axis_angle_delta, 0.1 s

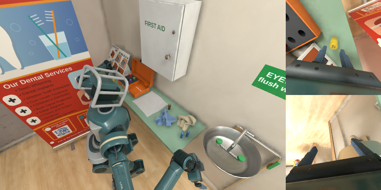R 430 -450 181, 54 -20 -82, 35 94 0, 110. L 106 708 79, 10 28 -95, -94 35 0, 44. Base. Camera 117 -575 935, 18 70 -69, 96 -28 -4

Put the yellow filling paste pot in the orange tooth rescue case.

left position: 0.1 0.1 -1.1; rotation: 0.57 -0.74 -0.35 0.1; gripper: 4.3
base: 0.0 0.0 0.0
